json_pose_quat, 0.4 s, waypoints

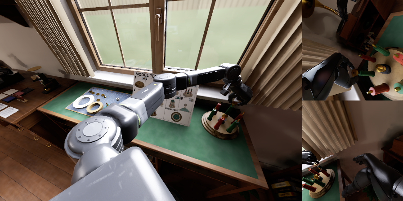R 628 -198 198, 1 80 -60, 100 -4 -4, 96, tips 15 -12 123, 21 106 124, 4 106 125, -13 107 122, -28 104 102. L 688 127 154, 30 9 -95, -32 95 -1, 13, tips 14 -27 124, 15 -65 125, 7 -45 65, -10 -42 58, -22 -41 53. Base. Head 54 41. Camera 75 67 582, 40 61 -68, 80 -59 -5
{"right": {"position": [0.628, -0.198, 0.198], "rotation": [0.324, -0.651, -0.612, -0.310], "gripper": 0.096, "thumb": [0.015, -0.012, 0.123], "index": [0.021, 0.106, 0.124], "middle": [0.004, 0.106, 0.125], "ring": [-0.013, 0.107, 0.122], "little": [-0.028, 0.104, 0.102]}, "left": {"position": [0.688, 0.127, 0.154], "rotation": [0.160, -0.161, 0.974, 0.022], "gripper": 0.013, "thumb": [0.014, -0.027, 0.124], "index": [0.015, -0.065, 0.125], "middle": [0.007, -0.045, 0.065], "ring": [-0.010, -0.042, 0.058], "little": [-0.022, -0.041, 0.053]}, "base": [0.000, 0.000, 0.000], "head": [0.938, 0.714]}

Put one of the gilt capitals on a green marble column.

{"left": {"position": [0.688, 0.128, 0.138], "gripper": 0.000, "thumb": [0.014, -0.033, 0.123], "index": [0.016, -0.059, 0.124], "little": [-0.021, -0.041, 0.053]}}
